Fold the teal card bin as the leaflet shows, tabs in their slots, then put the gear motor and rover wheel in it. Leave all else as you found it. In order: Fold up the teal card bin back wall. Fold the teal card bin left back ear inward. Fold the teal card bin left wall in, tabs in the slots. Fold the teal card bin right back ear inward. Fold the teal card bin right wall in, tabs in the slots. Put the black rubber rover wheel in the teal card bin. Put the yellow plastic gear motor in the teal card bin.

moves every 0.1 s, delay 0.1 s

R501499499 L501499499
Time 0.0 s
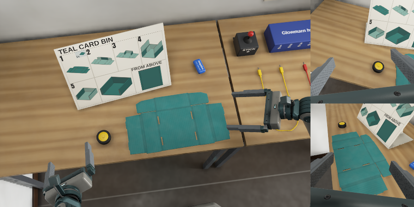C569 R570779351414549515524512596128e672813312 L430761306479563575588478543128e402742186

B495500499
B482501497
B466503495
B455504493
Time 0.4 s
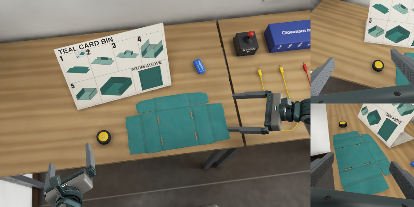C569 R571780347414549515524513596128e673813309 L431762304479563575588478543128e403742184

B454504493
B464503494
B481502497
hold
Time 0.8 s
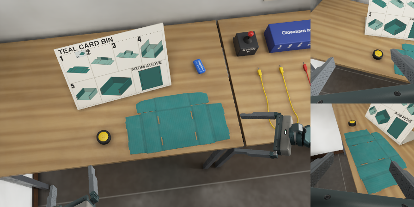C569 R576778328414549518526511596128e676813288 L435760286481562576589478541128e404743169

hold
hold
hold
hold
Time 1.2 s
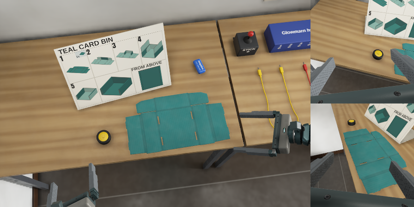C569 R575779330414549517526512596128e676813288 L434761289481563575588478541128e404743169

hold
hold
hold
hold
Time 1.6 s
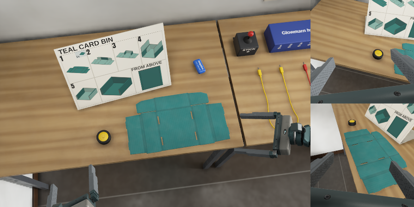C569 R575779329414549517526512596128e676813288 L434761288481563575588478541128e404743169

hold
hold
L501498500
L500497503502500500500
L498495507504499500500
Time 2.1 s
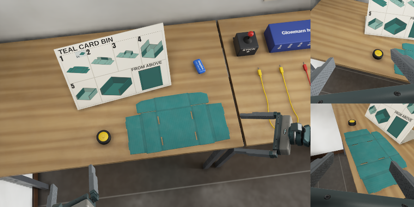C569 R575779329414549517526512596128e676813288 L435761288481563575588478541128e404743169

L496493512507499500500
L495489518510499500500e500496499
L495486522513500499500e502493497
L495483525515501500500e502492497
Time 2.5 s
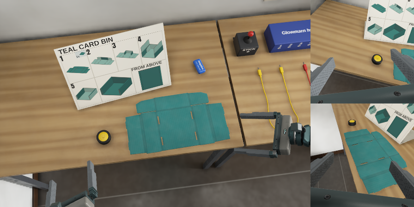C569 R575779329414549517526512596128e676813288 L433759293480556580588474540128e404742169

L497481527517502500500e502491497
L499481528518504501500e502491498
L504481528518507501500e502489498
L509483526517510502500e502489498
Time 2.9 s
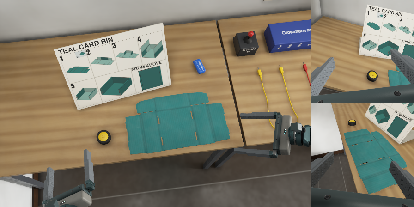C569 R575779329414549517526512596128e676813288 L432753303482540590589468532128e405739167

L516486523516514503500e503486499
L523492519514517503500e503486500
L531500514511520504500e503484502
L537510508508523504500e503485504
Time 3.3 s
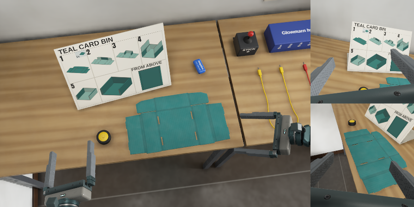C569 R575779329414549517526512596128e676813288 L436749310494525597593466515128e406735167

L543520501504525505500e502485504
L545531492499527505500e502486504
L546540484495527505500e502485506
L544548476491527505500
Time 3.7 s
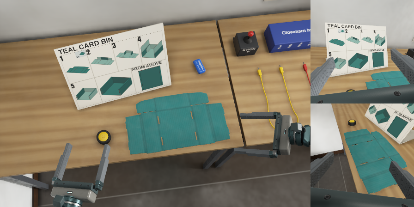C569 R575779329414549517526512596128e676813288 L449755312520519596595471486128e406730168

L540554469487527506500
L535556464485526506500e502484509
L529556460484523506500e502485509
L523554457483521506500e502487510
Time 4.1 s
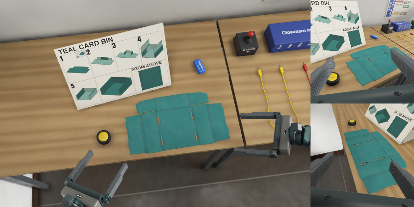C569 R575779329414549517526512596128e676813288 L462772303547532582588473461128e407725170

L516549458483518506500e502487509
L511542461484515505500e501489508
L507534466486512504500e501491508
L504526472489509504500e501493507
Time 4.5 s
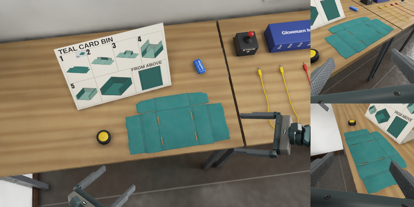C569 R575779329414549517526512596128e676813288 L469791288561551561579469447128e408721173

L503517481493506503500e501494507
L502508489e501497505
Le500498503
hold
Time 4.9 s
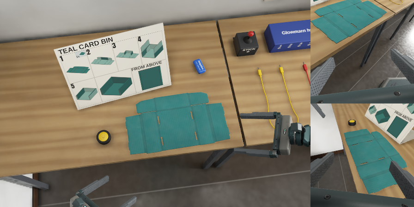C569 R575779329414549517526512596128e676813288 L470797282563557552576467444128e408719174

hold
hold
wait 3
L501498498
hold
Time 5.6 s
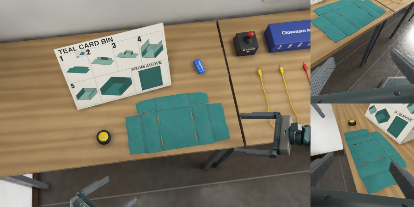C569 R575779329414549517526512596128e676813288 L470797282563557552576467444128e408719174

hold
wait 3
L502499500500501500500
L503498500500502499500
L505498501501503498500e495515501
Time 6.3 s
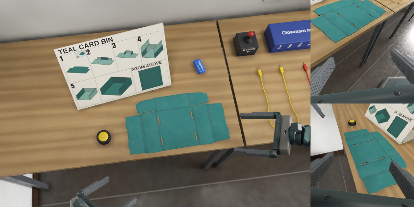C569 R575779329414549517526512596128e676813288 L470797282563557552576467444128e408719174

L506498501502504498500e493522500
L508498502502505497500e491529501
L509498503503506497500e491532505
L511499504503507497500e490537506
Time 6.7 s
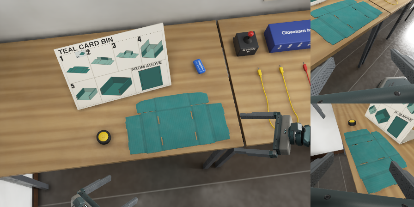C569 R575779329414549517526512596128e676813288 L472796283567555550573466440128e406725174

L513499506503509497500e489542509
L514500507503510498500e489547512
L515501509503511499500e490549519
L517502511503511499500e491551522
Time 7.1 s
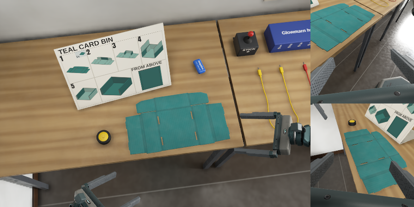C569 R575779329414549517526512596128e676813288 L476797285574551544564466431128e402742177

L518503513503511500500
L519504515503512501500
L520504518503512503500e498552540
L521504522503511505500
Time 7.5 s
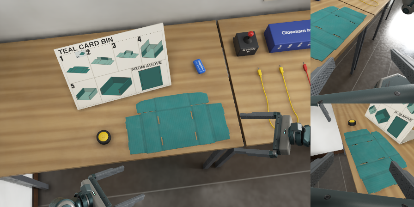C569 R575779329414549517526512596128e676813288 L481798289579549536555468423128e401755184

L522503525503511507500
L523503528503510508500
L522502530503509509500
L522500532503508510500
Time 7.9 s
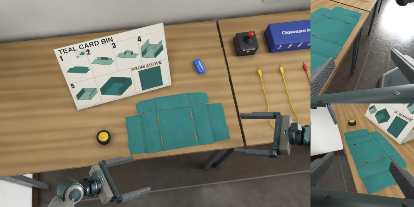C569 R575779329414549517526512596128e676813288 L489800298580554526545475414128e402774205

L523497533503507511500
L523495534503506511500
L523493534503505512500
L522490534503503512500e523507560
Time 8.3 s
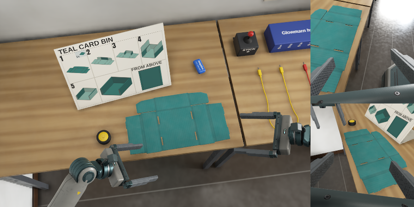C569 R575779329414549517526512596128e676813288 L496799310575563522540483410128e408780226

L521488532503502512500e524502557
L519487530503501511500e524501551
L518486527503500510500e523497546
L516487524503500510500e522495541
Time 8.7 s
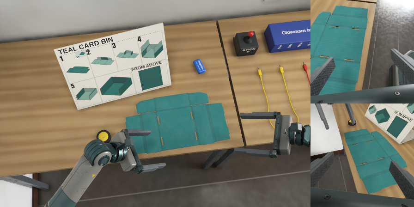C569 R575779329414549517526512596128e676813288 L503795321566572521539491409128e416780244

L515487521503499509500e520493536
L512488518503499507500e518493530
L510489514502499506500e514494523
L507491509502500504500e511496517
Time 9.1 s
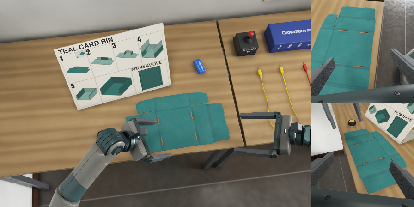C569 R575779329414549517526512596128e676813288 L508792329559577524541497409128e422778254

L505494506
L503497502501500501500
hold
hold
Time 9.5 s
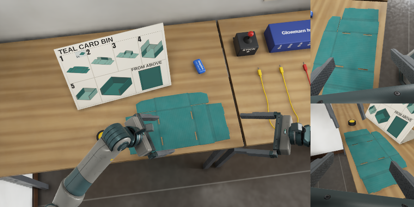C569 R575779329414549517526512596128e676813288 L510790331557579525540500409128e423777257

hold
hold
R498499500500499500500
R493499501500498499500e496495506
R486498502500496499500e493491511
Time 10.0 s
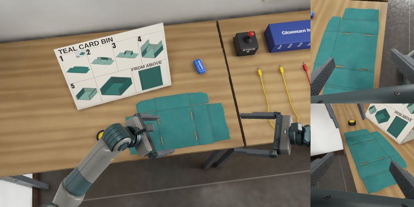C569 R575779329414549517526512596128e676813288 L510790331556579525541500409128e423777257

R479498504500495498500e490486516
R474498505500493497500e487482520
R469498507500492496500e484476524
R466499508500491494500e483471527
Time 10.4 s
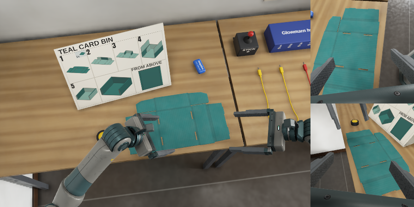C569 R568779331415551511520512597128e672807295 L510790331556579525541500409128e423777257

R463501509500491493500e481467528 L500499499
R462502510501491492500e480463529
R463503511502491491500e480459528
R466505513502492490500e480456527
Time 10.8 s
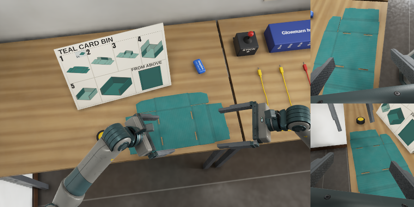C569 R557779334418557503511511599128e667798302 L509790331556579525541500409128e423777257

R469506515503494489500e480455524
R473507516503495489500e481455521
R478507518504497489500e483455518
R484507519504498490500e485456515
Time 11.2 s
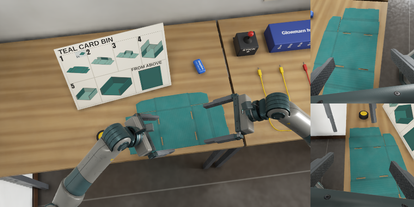C569 R544782340427568497503507600128e659779313 L509790331556579525541500409128e423777257

R488506519504499490500e486460512
R493505519504499491500e488465509
R496503516503500493500e489471507
R498502513503500495500e491478505
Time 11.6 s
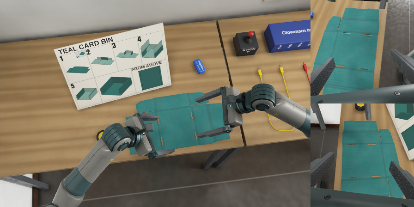C569 R540785347435576499501502600128e655766316 L509790331556579525541500409128e423777257

R499500508502500496500e494484503
R500500505
hold
hold
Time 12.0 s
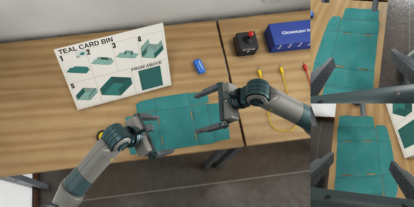C569 R539785350438579500501501600128e653762317 L509790331556579525541500409128e423777257

hold
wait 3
R502498498
hold
hold
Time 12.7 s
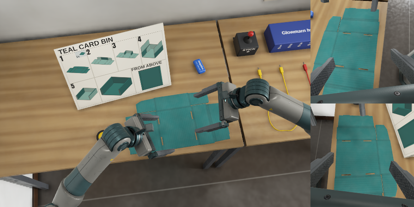C569 R540785350439579500501500600128e654762317 L509790331556579525541500409128e423777257

hold
R499501500500500500460 L502502500500500501460
R491510511500498500460 L511516505499502501460
R482522523499496499460 L522532510499504502460
R474531533498494498500 L530545514499505503460
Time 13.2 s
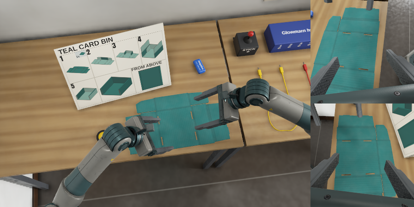C569 R539786350439579500501500600089e653762317 L510791331556579525540500408092e424778258

R471535536498493498500 L531549515499505504460
R471535536499493498500 L526547513499504503460
R472534534499493498500 L521542509500503502460
R473534532499494498500 L513538505500502501485
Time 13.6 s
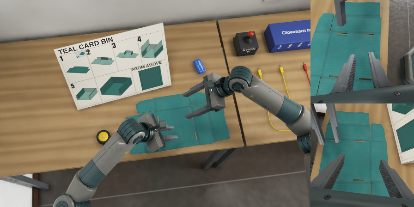C569 R530797362441580493493503600080e637765320 L520807337555581520535500406015e431785264

R475533529500494498500 L507532502
R479531523500496498500 L503527500
R484529516 L501521500
R489527509 L501517499
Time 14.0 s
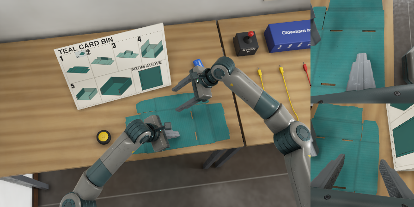C569 R521809373443581487485506599080e617766320 L523819338554582519533500406000e434791264

R493525504501500500500 L501514499
R497518502 L501513499
hold
hold
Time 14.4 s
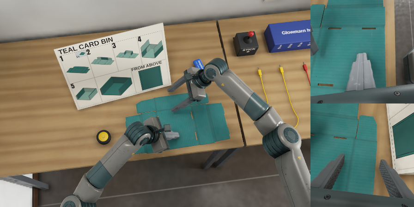C569 R517818375444582487484505599080e609769318 L523821338555581520533501406000e434793263

hold
hold
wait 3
R500500501
hold
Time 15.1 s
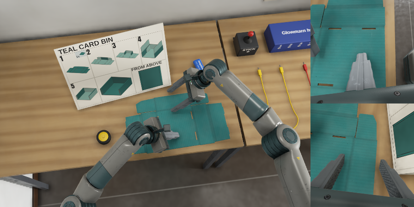C569 R517818375444582487484505599080e609769318 L523821338555581520533501406000e434793263

hold
R501499500
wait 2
R501505499
R501510498
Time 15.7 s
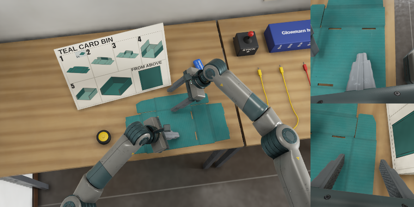C569 R517818375444582487484505599080e609769318 L523821338555581520533500406000e434793263

R501512498
R501509498
R502504495
R502502492
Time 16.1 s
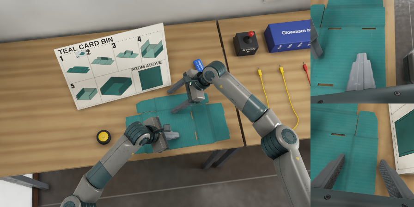C569 R517821375444582487484505599080e609771318 L523821338555581520533500406000e434793263

hold
R501499495
R501494497
R501487496
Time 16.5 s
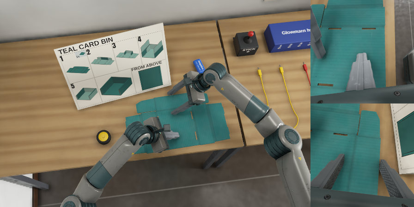C569 R518821373444582488485504599081e612772318 L523821338555581520533500406000e434793263

R501481494
R501480493
R501489496
R500500501
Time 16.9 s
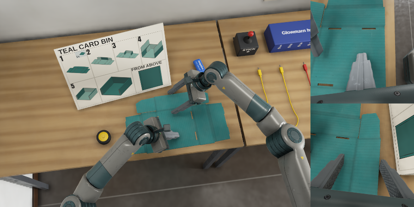C569 R518816373444582488485504599081e614770319 L523821338555581520533500406000e434793263

R499512505
R499517506
R500515505
R501510502
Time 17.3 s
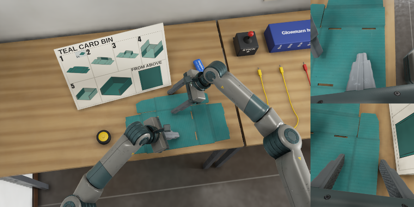C569 R517820374444582487484505599080e611771318 L523821338555581520533501406000e434793263

R501505497
R502502495
R502500495
R501497496
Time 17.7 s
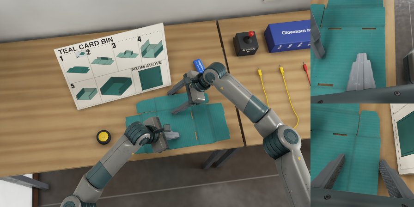C569 R518822373444582487485504599081e612772318 L523821338555581520533500406000e434793263

R501490496
R501481494
R502475490
R503474487
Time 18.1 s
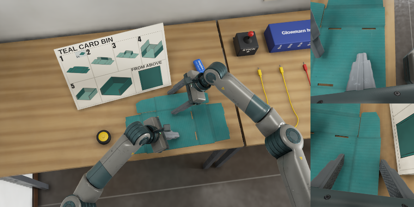C569 R518817373444582488485504599081e614770319 L523821338556581520533500406000e434793263

R506476482
R510481478
R515488473
R518496468
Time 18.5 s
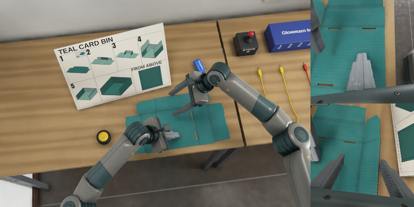C569 R519810368443582488485503599081e619769320 L523821338556581520533500406000e434793263

R519504465
R518508465
R515510470
R512511476
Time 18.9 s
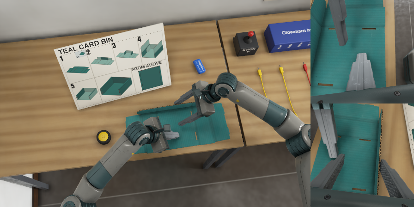C569 R525811356443582488485504599080e634773319 L523821338555581520533500406000e434793263

R508508484
R505505493
R504501507
R503500519
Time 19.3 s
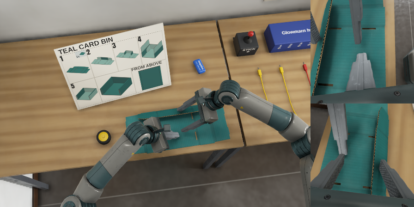C569 R527813352443582488484504599080e637775318 L523821338555581520533500406000e434793263

R502507526504500500500
R502517525508500501500
R501524516508500501500
R501524509
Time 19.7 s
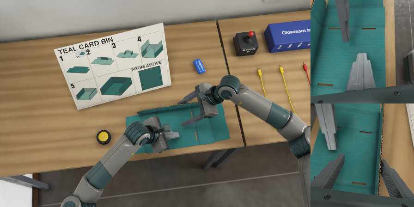C569 R528817360443582492484498599080e636776318 L523821338555581520533500406000e434793263

R500520503
R500516501 L501513499499500502500
R500511500
hold
